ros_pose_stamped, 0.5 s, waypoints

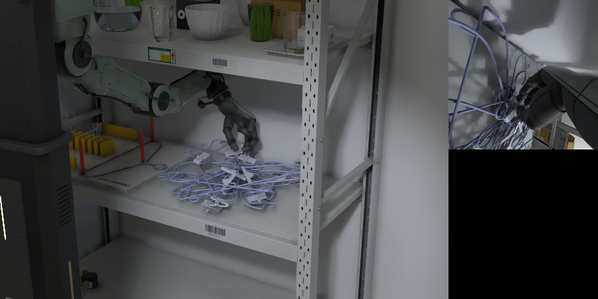R 712 -176 99, -64 -27 -72, 62 -73 -28, 8, tips 19 46 144, 30 73 147, 8 74 147, -13 52 67. Base. Camera -1273 -1101 901, 84 41 -35, 44 -90 -1
pose: {position: {x: 0.7119, y: -0.1761, z: 0.0990}, orientation: {x: -0.853, y: -0.365, z: 0.373, w: 0.003}}
gripper: {position: 0.0078}
thumb: {thumb_x: 0.0193, thumb_y: 0.0465, thumb_z: 0.1437}
index: {index_x: 0.0300, index_y: 0.0725, index_z: 0.1473}
middle: {middle_x: 0.0078, middle_y: 0.0743, middle_z: 0.1467}
ring: {ring_x: -0.0134, ring_y: 0.0515, ring_z: 0.0672}
base: {forward: 0.0000, left: 0.0000, turn_left: 0.000}

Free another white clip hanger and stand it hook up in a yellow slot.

pose: {position: {x: 0.7128, y: -0.1760, z: 0.0996}, orientation: {x: -0.853, y: -0.366, z: 0.371, w: 0.003}}
gripper: {position: 0.0000}
thumb: {thumb_x: 0.0213, thumb_y: 0.0510, thumb_z: 0.1441}
index: {index_x: 0.0292, index_y: 0.0653, index_z: 0.1474}
middle: {middle_x: 0.0078, middle_y: 0.0676, middle_z: 0.1473}
ring: {ring_x: -0.0133, ring_y: 0.0507, ring_z: 0.0677}
base: {forward: 0.0001, left: 0.0000, turn_left: 0.000}
